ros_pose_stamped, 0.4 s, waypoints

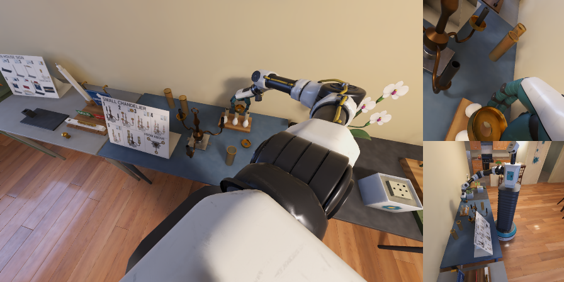R 364 -596 945, 0 0 -100, 93 38 -1, 53, tips 15 11 124, 24 80 125, 7 79 125, -10 43 56, -22 42 51. Base. Head -44 57. Camera 40 -56 1547, 39 -37 -84, -70 -72 0
pose: {position: {x: 0.3641, y: -0.5964, z: 0.9450}, orientation: {x: -0.557, y: -0.830, z: 0.003, w: 0.000}}
gripper: {position: 0.0532}
thumb: {thumb_x: 0.0153, thumb_y: 0.0113, thumb_z: 0.1244}
index: {index_x: 0.0242, index_y: 0.0797, index_z: 0.1253}
middle: {middle_x: 0.0066, middle_y: 0.0794, middle_z: 0.1254}
ring: {ring_x: -0.0100, ring_y: 0.0430, ring_z: 0.0558}
little: {little_x: -0.0217, little_y: 0.0416, little_z: 0.0513}
base: {forward: 0.0000, left: 0.0000, turn_left: 0.000}
head: {pan: -0.773, tilt: 1.000}

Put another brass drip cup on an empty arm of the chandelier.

pose: {position: {x: 0.3823, y: -0.5215, z: 0.9852}, orientation: {x: -0.367, y: -0.930, z: 0.001, w: 0.001}}
gripper: {position: 0.0388}
thumb: {thumb_x: 0.0162, thumb_y: 0.0273, thumb_z: 0.1225}
index: {index_x: 0.0226, index_y: 0.0727, index_z: 0.1252}
middle: {middle_x: 0.0065, middle_y: 0.0712, middle_z: 0.1241}
ring: {ring_x: -0.0102, ring_y: 0.0433, ring_z: 0.0556}
little: {little_x: -0.0211, little_y: 0.0411, little_z: 0.0516}
